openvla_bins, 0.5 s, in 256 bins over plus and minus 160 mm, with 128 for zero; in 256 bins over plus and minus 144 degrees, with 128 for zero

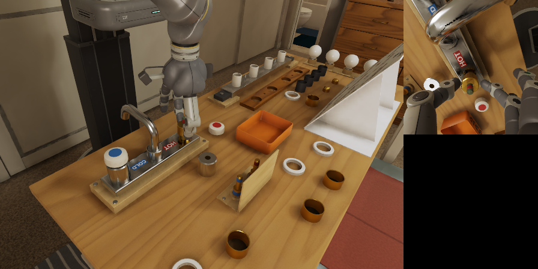R -44 -28 681, -5 80 60, -34 -58 74, 41, tips 0 -33 176, 30 95 176, 0 31 178, -30 96 176. Base. Camera 468, 4 -80 -60

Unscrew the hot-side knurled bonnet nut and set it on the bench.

128 128 128 125 170 159 73 128 127 128 128 145 116 128 128 128 128 144 117 128 128 128
